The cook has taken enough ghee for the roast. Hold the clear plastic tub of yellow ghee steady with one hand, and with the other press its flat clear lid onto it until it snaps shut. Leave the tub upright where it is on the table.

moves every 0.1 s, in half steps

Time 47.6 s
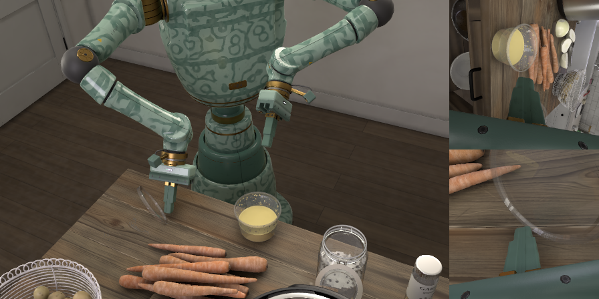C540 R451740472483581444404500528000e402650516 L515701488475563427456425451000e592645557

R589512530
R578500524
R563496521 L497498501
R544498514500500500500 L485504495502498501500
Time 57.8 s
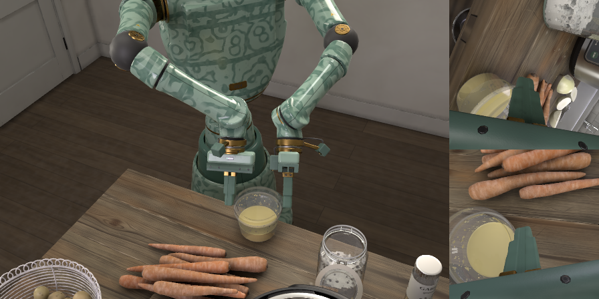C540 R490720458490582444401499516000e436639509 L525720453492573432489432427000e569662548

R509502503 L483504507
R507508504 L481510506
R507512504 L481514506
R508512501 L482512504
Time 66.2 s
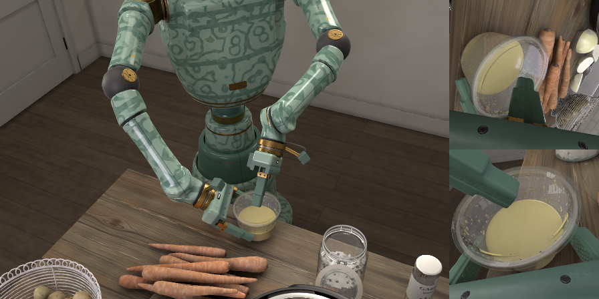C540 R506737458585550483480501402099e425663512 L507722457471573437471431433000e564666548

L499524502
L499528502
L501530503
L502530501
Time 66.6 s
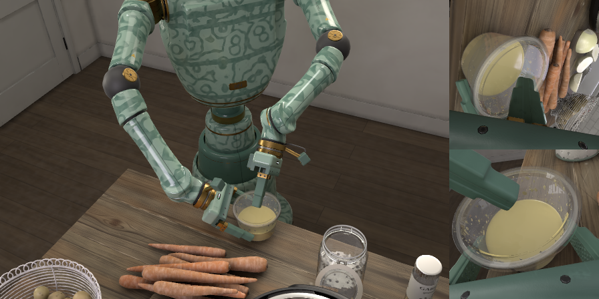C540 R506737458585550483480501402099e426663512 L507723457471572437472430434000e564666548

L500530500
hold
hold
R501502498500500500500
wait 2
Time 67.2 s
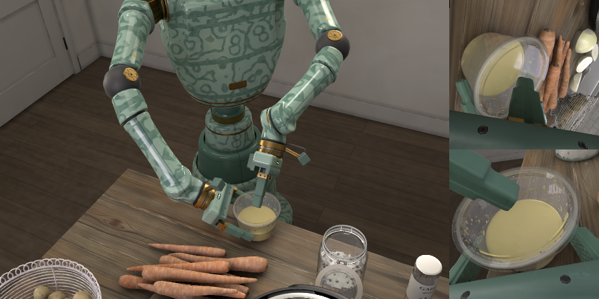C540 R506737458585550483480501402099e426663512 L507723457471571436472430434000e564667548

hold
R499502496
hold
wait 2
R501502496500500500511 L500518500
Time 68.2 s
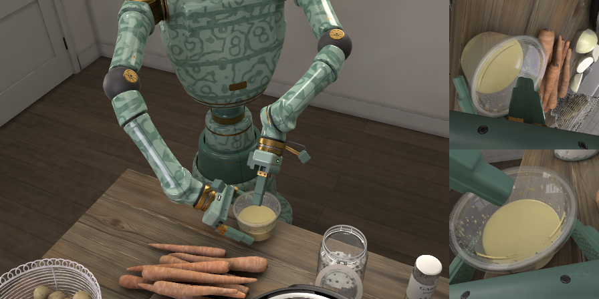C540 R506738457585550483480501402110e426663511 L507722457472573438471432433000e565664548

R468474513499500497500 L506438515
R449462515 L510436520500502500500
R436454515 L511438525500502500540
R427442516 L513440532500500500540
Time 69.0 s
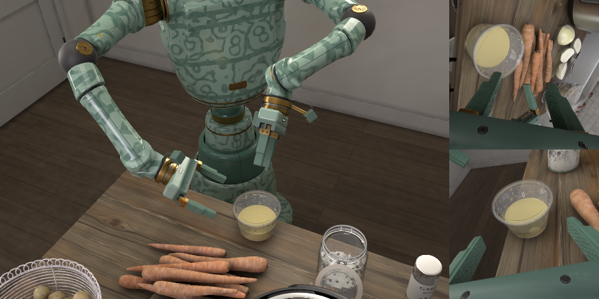C540 R483717463585549483480500402110e401643516 L511697467472573438471431433060e580650550

R475466506 L506480513
R486482504 L502490507
hold
hold
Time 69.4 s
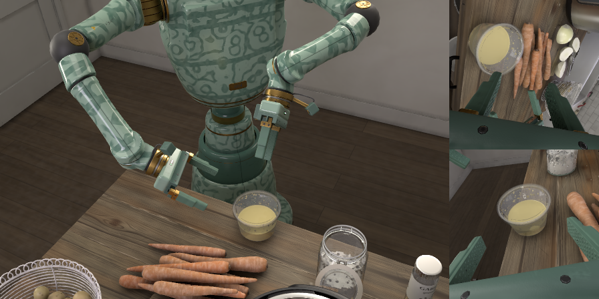C540 R480712464585550483480500402110e397640518 L512695469472573438471432433060e582648551

hold
hold
hold
hold
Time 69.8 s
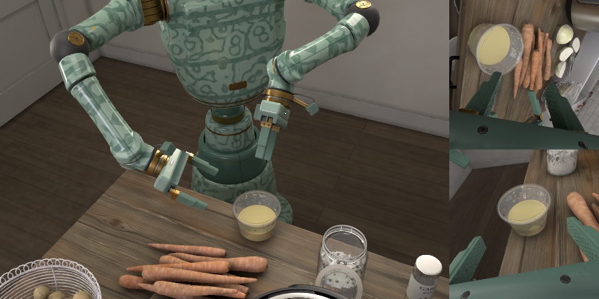C540 R480712464585550483480500402110e398640518 L512695469472573438471432433060e582648551

hold
hold
hold
hold
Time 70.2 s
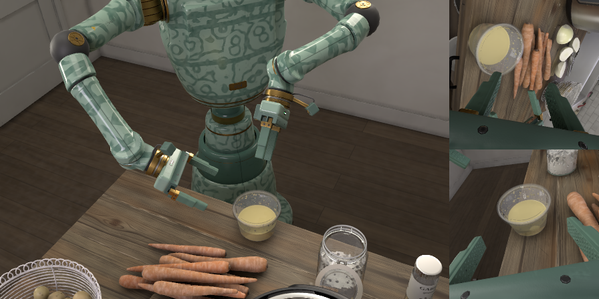C540 R480712463585550483480500402110e398640518 L512695469472573438471432433060e582648551

done
